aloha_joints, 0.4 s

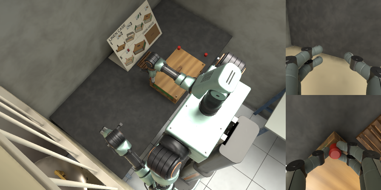R joints 7 -1 88 -1 -95 46, 455 -228 923, -1 1 -100, 69 -72 -1, 10, tips 0 -13 145, 12 14 146, -12 14 146. L joints -15 11 133 12 -95 9, 399 250 1067, 38 -5 -92, -93 -2 -38, 40, tips 0 29 145, 12 -28 147, -12 -28 147. Torso joints 926. Base. Camera 53 354 2368, 24 -29 -93, -80 -60 -2
[-0.258, 0.191, 2.325, 0.205, -1.662, 0.156, 0.31, 0.000, 0.029, 0.145, 0.012, -0.028, 0.147, -0.012, -0.028, 0.147, 0.121, -0.020, 1.533, -0.014, -1.660, 0.808, 0.08, 0.000, -0.013, 0.145, 0.012, 0.014, 0.146, -0.012, 0.014, 0.146, 0.926, 0.000, 0.000, 0.000]

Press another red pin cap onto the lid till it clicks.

[-0.251, 0.186, 2.322, 0.201, -1.666, 0.152, 0.31, 0.000, 0.029, 0.145, 0.012, -0.028, 0.147, -0.012, -0.028, 0.147, 0.128, -0.019, 1.498, -0.011, -1.636, 0.809, 0.00, 0.000, 0.011, 0.132, 0.012, -0.006, 0.137, -0.012, -0.006, 0.137, 0.925, 0.000, 0.000, 0.000]
